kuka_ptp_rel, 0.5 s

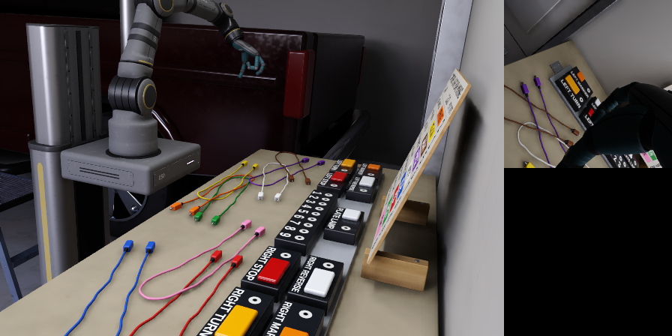R joints -93 15 -14 85 -37 80 79, 235 400 287, 5 -16 -99, 100 7 4, 31, tips 14 8 105, 13 68 92, 5 37 63. Torso joints 566. Base. Camera 783 -1014 432, -33 90 -29, 93 36 6

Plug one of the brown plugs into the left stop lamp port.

PTP_REL {A1 8.39, A2 3.88, A3 -3.31, A4 8.35, A5 -5.04, A6 -12.11, A7 -9.81}
GRIP(19.1)
SET_thumb({thumb_x 0.3, thumb_y 13.8, thumb_z -7.0})
SET_index({index_x 0.3, index_y -8.5, index_z 0.6})
